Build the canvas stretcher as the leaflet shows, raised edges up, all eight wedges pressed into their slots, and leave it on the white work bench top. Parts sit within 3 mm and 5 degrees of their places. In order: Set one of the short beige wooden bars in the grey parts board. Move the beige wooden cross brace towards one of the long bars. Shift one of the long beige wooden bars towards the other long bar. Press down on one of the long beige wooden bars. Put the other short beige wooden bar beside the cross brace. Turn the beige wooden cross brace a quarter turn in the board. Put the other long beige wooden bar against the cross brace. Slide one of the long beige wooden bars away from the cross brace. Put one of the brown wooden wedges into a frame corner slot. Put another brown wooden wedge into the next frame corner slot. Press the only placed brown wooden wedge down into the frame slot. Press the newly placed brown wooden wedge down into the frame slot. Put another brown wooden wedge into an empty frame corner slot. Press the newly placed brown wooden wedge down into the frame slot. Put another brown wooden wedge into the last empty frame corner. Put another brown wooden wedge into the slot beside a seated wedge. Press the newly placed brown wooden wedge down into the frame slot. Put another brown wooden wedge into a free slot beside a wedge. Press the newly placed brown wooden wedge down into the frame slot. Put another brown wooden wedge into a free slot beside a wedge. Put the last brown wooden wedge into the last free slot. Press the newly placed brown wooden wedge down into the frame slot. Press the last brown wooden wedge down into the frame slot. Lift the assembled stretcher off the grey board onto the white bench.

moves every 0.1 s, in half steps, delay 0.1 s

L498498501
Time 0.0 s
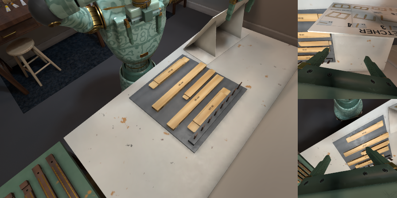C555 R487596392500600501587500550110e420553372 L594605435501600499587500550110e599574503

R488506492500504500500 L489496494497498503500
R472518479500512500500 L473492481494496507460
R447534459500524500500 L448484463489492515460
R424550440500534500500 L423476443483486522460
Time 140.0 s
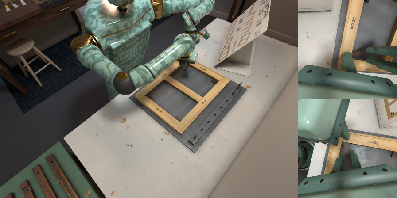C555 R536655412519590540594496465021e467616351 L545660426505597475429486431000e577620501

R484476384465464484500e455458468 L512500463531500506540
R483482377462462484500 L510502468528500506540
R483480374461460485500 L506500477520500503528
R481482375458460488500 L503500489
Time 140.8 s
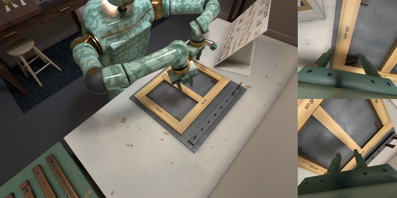C555 R529647363525597503593475526040e447599341 L548660418501600498429499430087e577615484

R481500373458460500500
R483500374456460501500
R486502380458464502500
R500508394465472504500
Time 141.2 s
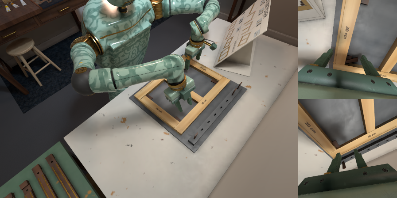C555 R525647337529594483580486558040e439596338 L548660418501600498429499430087e577615484

R514512414476480504500
R520514444487490501500
R520512469
R513506487
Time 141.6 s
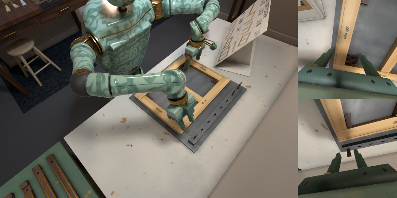C555 R527649319530591471570500571040e439598337 L548660418501600498429499430087e577615484

R506502497
hold
hold
hold
hold
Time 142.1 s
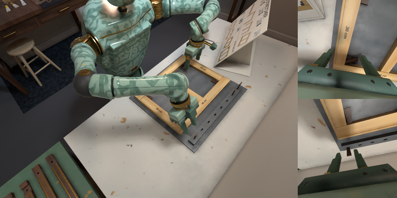C555 R528650317530590470571500571040e440599338 L548660418501600498429499430087e577615484

R503502497490500493500 L499500501500500500504
R507508496480500483500
R511514492468500467500 L497508503
R516516487458498454500 L493516504
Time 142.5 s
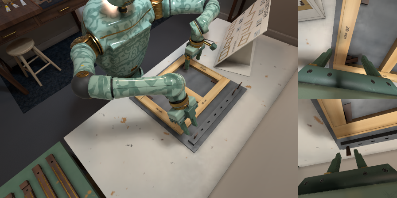C555 R530652316537585462571501570040e439600337 L548660418501600498429499430091e577615484

R517516489457498453500 L493522504
R517516492464498460500 L497524503
R513512493478498474500 L501522501
R509508494 L500518503
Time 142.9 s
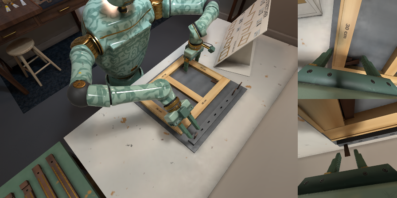C555 R533655313558557442571500571040e432607334 L547665418501600498429499430091e577618484

R503504497497500497500 L497508506
R500500500499500499460 L497500511
L493496515
L487494518
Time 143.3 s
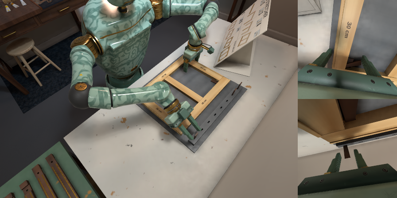C555 R534656312560553441571500571040e432610333 L547667420501600498429499430091e577619485

L484494518
L484496518
R499488501 L484496521
R500474503 L484496518
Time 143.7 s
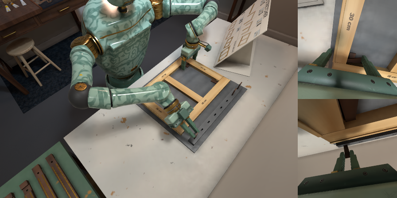C555 R534656312560553441571499571017e432610333 L544666423501600498429499430091e577619487

R504460516510504496500 L486496508
R508458534526512492500 L490498498500500500491
R514468562548524483500
R519482591568534478500 L499498499500500500482
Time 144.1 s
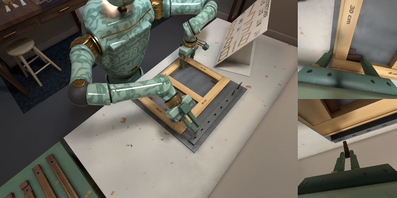C555 R535649317559558444574488566016e433606334 L541666425501600498429499430082e577619488

R522492605578542477500 L499498501
R523492609582546478500 L499498501
R522492611581548482500
R520492606576548487500
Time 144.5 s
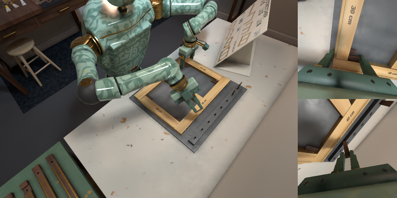C555 R540647339556574463583448522016e440607336 L542666425501600498429499429074e577619488

R516494585559540492500
R511494557540528495500
R504496530521516499500
R501498510
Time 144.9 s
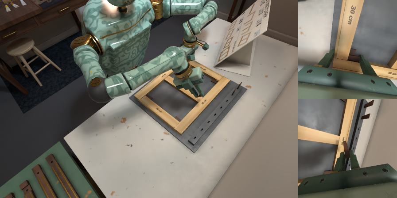C555 R543645354553582479580443479016e448610339 L542666425501600498429499429074e577619488

R500498503501500499500
hold
hold
hold
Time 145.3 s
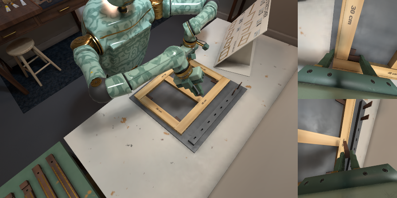C555 R543645355553583480579444477016e449610339 L542665425501600498429499429074e577619488

L499498501501502499510
L499498501501502499509
L500496500500500500500
R504504510508506500500 L500482500
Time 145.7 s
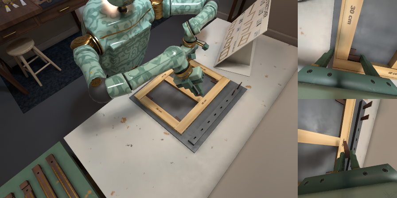C555 R543645355553582480579444477016e449610339 L541665425501600498429500430083e577619487

R513508524520516500500 L500466500
R525516545538530502500 L504462496501498501500
R536524563555544502500 L513468490501496504460
R542530574564554505500e555552536 L537476469503490509460
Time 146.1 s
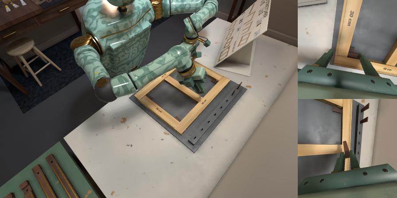C555 R547648361550586489575451455016e453613341 L542659424500600498430499429069e577616487

R543530578566556508500 L561482448506484511460
R540532575562554512500 L578490431507480516460
R535534567555548513500 L587496426508476517462
R524538547538534510500 L591498424508476517500
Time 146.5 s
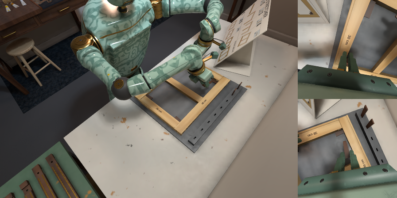C555 R556655376543589511550486414016e465623349 L555656412490599502439496421000e576613482

R514542526521518504500 L593498423510476516500
R504536510507508501500 L586502427508478514500
R500526503 L574510436508480511500
R499514501500500500500 L551516458506486506500
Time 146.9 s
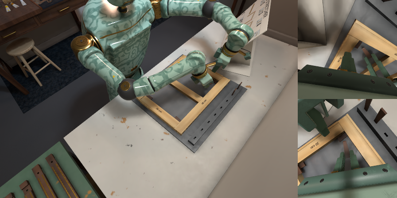C555 R559663381542589518539500408016e468630354 L573657397477597508453496412000e572611466

L526516478501492501500
L509512494
L503506500
hold
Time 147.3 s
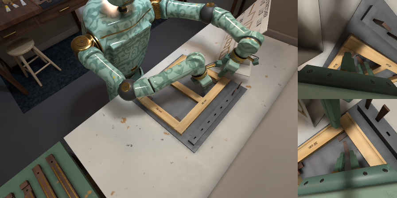C555 R559664381542589518539501408016e468631354 L579660393474596508458496410000e567611455

hold
hold
R500504500500502500500 L497506500501500499500
R499510499500504500500 L497514500503500500500
R500510500 L497516500
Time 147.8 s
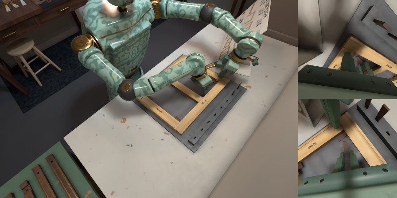C555 R559665381542589518538501407016e468631354 L578661393475596509457497410000e567612456

R501506501 L499510501
R504502504
R506498503
R504490501
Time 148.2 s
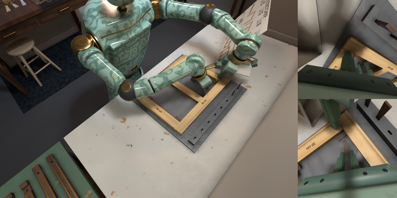C555 R560666381542589518537501407016e468632354 L578662393474596509457497410000e567613455

R503482503
R511484509
R522492514
R522498517
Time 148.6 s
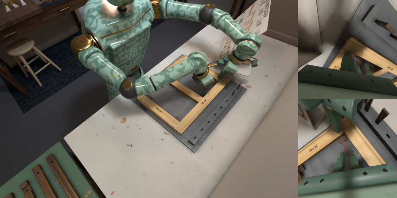C555 R562663382542589518537501407016e470630356 L578662393474596509457497410000e567613455

R518498516
R511498511
R510498510
R510498507
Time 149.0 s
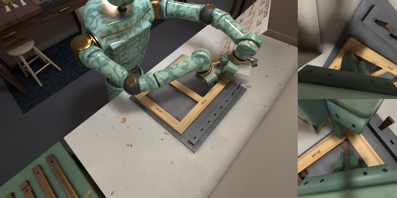C555 R565663385542589518537501407016e474629360 L578662393474596509457497410000e567613455

R508498506
R506498503
hold
hold
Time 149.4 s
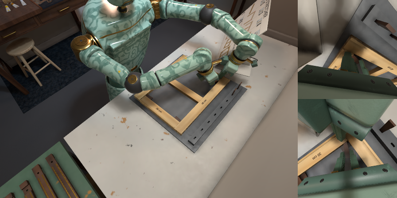C555 R567663386542589517537501407016e475629361 L578662393474596509457497410000e567613455

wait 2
R499498501500500500510 L499494501
R499498501500500500505 L499484501
R499492501 L500482500
R499484501
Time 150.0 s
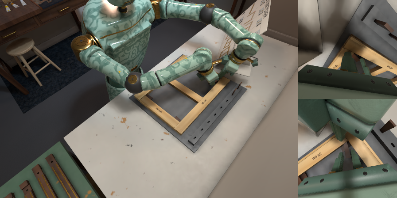C555 R567663386542589517537501407021e475628361 L578660393474596509458497410000e567612455

R499480501
R497480500
R493476493503504503500
R483470483507512507500 L496498501499502499500
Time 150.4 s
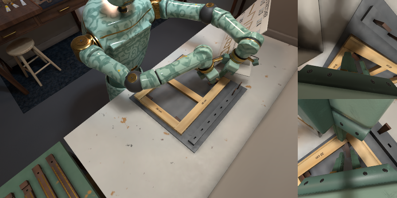C555 R567659386542589517537501407021e475626361 L579660393474596509457497410000e567611455

R462466459514528517500 L490498504496508493500
R441464434521544527479e472478466 L482496507492518486540
R426468416522556534500e466476460 L467496512486532477540
R419472409524562538500 L459498515482544470540
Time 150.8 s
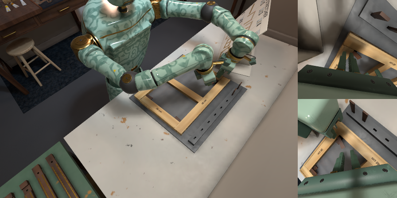C555 R558653376534592519513516402004e472622356 L576660393482598507449497414025e568611458

R415478407521564541500 L465500515485540473540
R416484406518566541500 L474500511490528479538
R416500406515566541500 L486502506496514490500
R416514406512566544500
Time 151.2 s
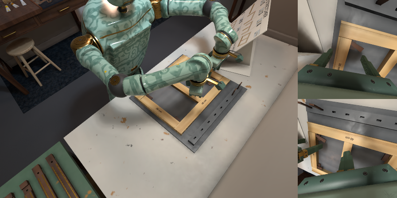C555 R541649357517596522463527411000e463616348 L569660396501600499429500429087e573611468

R415522404509566544500
R416526406505566542500 L499498501500500500500
R422530414501560541500
R434532430498550535500
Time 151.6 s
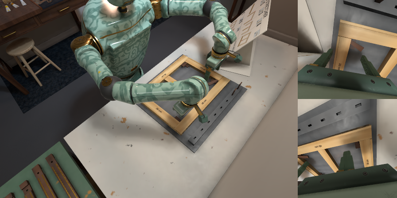C555 R524654338499597525421514440000e457614343 L569660396501600499429500430087e573611468

R455530454498534524500
R478526477498516513500
R493514493499506504500
R497504500
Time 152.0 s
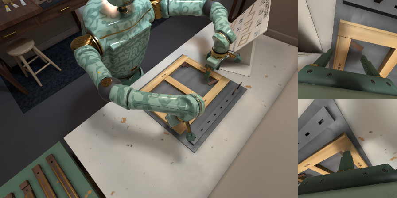C555 R516659330490596526409502458000e455614343 L569660396501600499429500430087e573611468

hold
hold
hold
L500498500500500500503
hold
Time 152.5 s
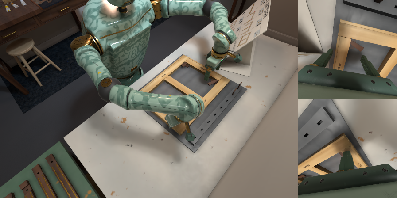C555 R516660330490596526409502458000e455615342 L569660396501600499429500430087e573611468

L497500500
L499508499
L500516494500498500500
L500520494
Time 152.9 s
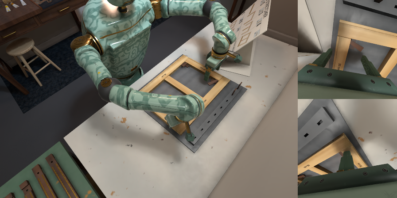C555 R516660330490596526409502458000e455615342 L569661396501600499429500430090e573611468

L499522499
L499520501
L501518501
L504510501
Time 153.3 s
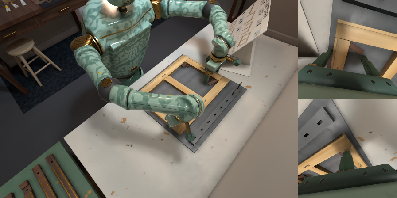C555 R516660330490596526409502458000e455615342 L569665395501600499429500429090e573614467

L508500500
L514494494
L517494489
L519494487
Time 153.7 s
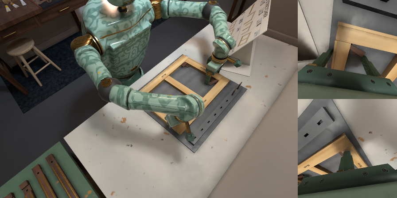C555 R516660330490596526409502458000e455615342 L571666394501600499429500429090e573614467

L517494489
L517494489
L516496487
L509498489
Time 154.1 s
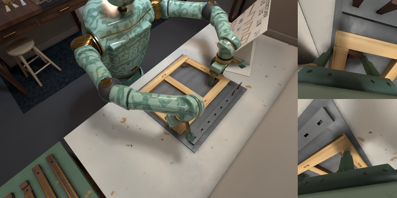C555 R516660330490596526409502458000e455615342 L575665392501600500429500429091e571614464

L497498491
hold
hold
hold
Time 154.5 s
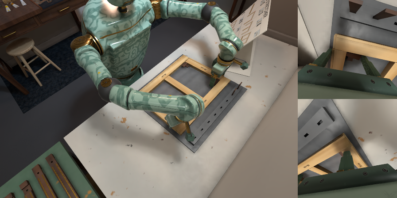C555 R516660330490596526409502458000e455615342 L576665390501600500429500429090e571613462

L499498501500500500491
hold
hold
hold
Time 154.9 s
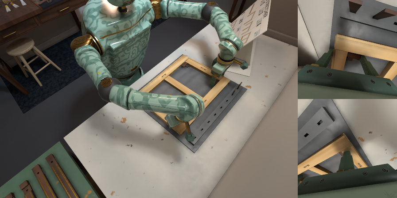C555 R516660330490596526409502458000e455615342 L576665390501600500429500429083e571613462

L500498500500500500481
L500496500
hold
hold
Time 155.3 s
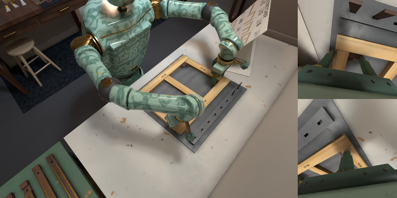C555 R516660330490596526409502458000e455615342 L576665390501600499429500429074e571613462

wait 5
L499498501500500500510
L499498501500500500509
hold
hold
L499494501
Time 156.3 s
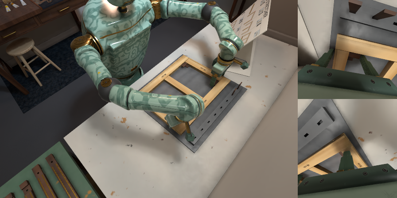C555 R516660330490596526409502458000e455615342 L576665390500600499429500429083e571613462

L499478501
L499462501
L500454500500506500500
L500454497499516499500
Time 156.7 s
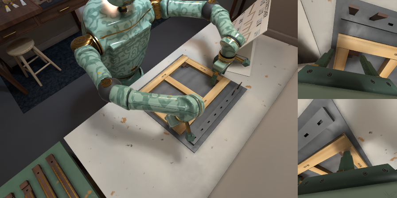C555 R516660330490596526409502458000e455615342 L576660390501600499429500430083e570611462

L500458494497542494500
L499462490494570491460
L500470486494590489460
L502476484496600487460
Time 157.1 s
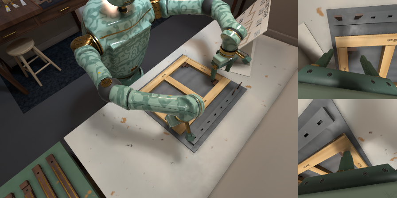C555 R516660330490596526409502458000e455615342 L576652388504600496408502460069e569605462

L502482484499602484487
L502482484499600482500
L502480484500602480500
L500482486503602477500
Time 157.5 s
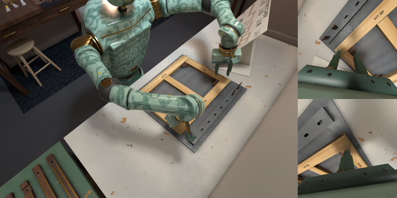C555 R516660330490596526409502458000e455615342 L576648384511599489406514531040e569601462

L502486484504600476500
L502492484507600476500
L502496484510600473500
L500500486510598470500
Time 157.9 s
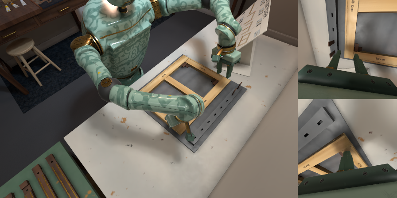C555 R516660330490596526409502458000e455615342 L577646381518597482454525585040e568597463

L500500486512598469500
L502500484514596469500
L502500484517594466500
L503502483517592466500e499498499
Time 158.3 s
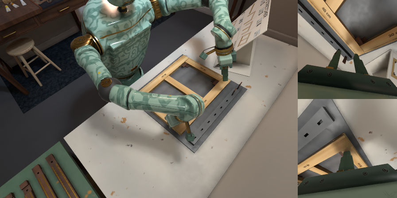C555 R516660330490596526409502458000e455615342 L577646378525593475525519595040e568595464

L512504477516576470500e497506489
L521510470510554479500e496512482
L524514471506528489500
L523512478501510496500
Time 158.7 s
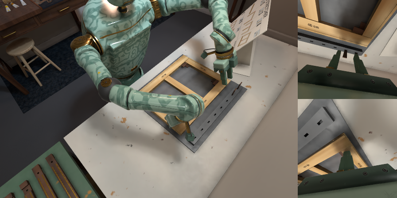C555 R516660330490596526409502458000e455615342 L580648372530591470570501572040e567596462

L511504489
L503500497499500499500
hold
hold
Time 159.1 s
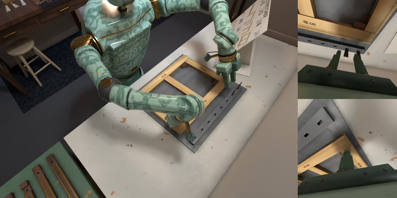C555 R516660330490596526409502458000e455615342 L582649370530590470571500570040e566597459

hold
L503504497492500491500
L507508493480500480500
L514514489466500466500
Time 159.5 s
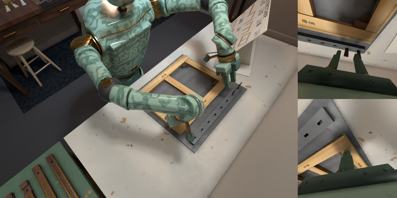C555 R516660330490596526409502458000e455615342 L583650369534588466571500571040e566598460

L517516486455500454500
L516520485454500456500
L511518483461502463500
L510512487476502476500
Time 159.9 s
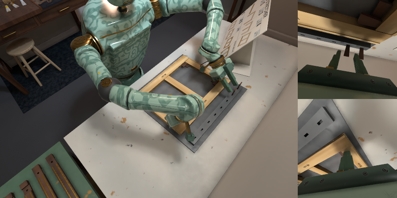C555 R516660330490596526409502458000e455615342 L586654366555562444571501571040e570602465

L506508492489502489500
L503504497496500496500
L500500500499500499460
hold
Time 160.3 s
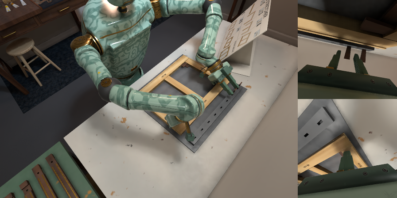C555 R516660330490596526409502458000e455615342 L587655364560552439571501570035e571607465

hold
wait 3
L499496501
L500486500
L497474500499498501500
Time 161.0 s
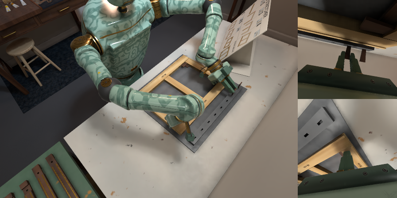C555 R516660330490596526409502458000e455615342 L587655365559552439571501570016e571607466

L486462500496494513500
L466460497488488528500
L439468492480476551500
L415482488474464570500
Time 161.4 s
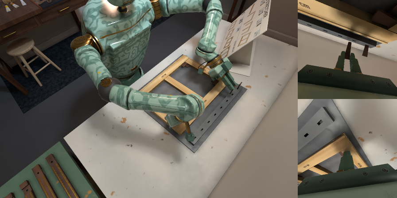C555 R516660330490596526409502458000e455615342 L583648364556557439566515574016e571604466

L403490486474456582500
L397492486477452585500
L397494486481448583500
L398496485485446582500
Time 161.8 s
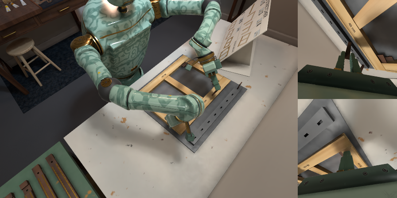C555 R516660330490596526409502458000e455615342 L563646362536574443518554582016e569606461

L405506478491442582500
L414516472495440581500
L418526465499438579500
L424530463505438576500
